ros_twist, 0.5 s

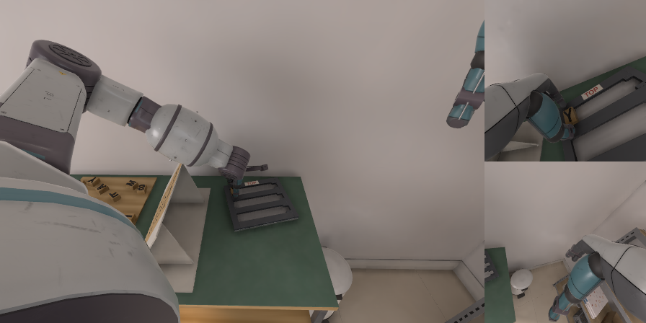R 597 76 1373, 0 0 -100, 100 0 0, 119, tips 21 -14 152, 30 130 154, 6 130 155. L 562 579 868, 0 4 -100, -46 -89 -3, 28, tips 22 -24 153, 22 -92 155, 9 -54 90. Base. Camera 154 65 1493, 53 60 -60, 75 -66 0

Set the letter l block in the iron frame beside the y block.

right_twist: {linear: {x: 0.000, y: 0.000, z: 0.000}, angular: {x: 0.00, y: 0.00, z: 0.00}}
right_gripper: {position: 0.119}
right_thumb: {thumb_x: 0.000, thumb_y: 0.000, thumb_z: 0.000}
right_index: {index_x: 0.000, index_y: 0.000, index_z: 0.000}
right_middle: {middle_x: 0.000, middle_y: 0.000, middle_z: 0.000}
left_twist: {linear: {x: -0.033, y: -0.020, z: 0.194}, angular: {x: 0.00, y: -0.01, z: -0.62}}
left_gripper: {position: 0.028}
left_thumb: {thumb_x: 0.000, thumb_y: 0.000, thumb_z: 0.000}
left_index: {index_x: 0.000, index_y: 0.000, index_z: 0.000}
left_middle: {middle_x: 0.000, middle_y: -0.001, middle_z: 0.002}
cmd_vel: {linear: {x: 0.000, y: 0.000}, angular: {z: 0.000}}
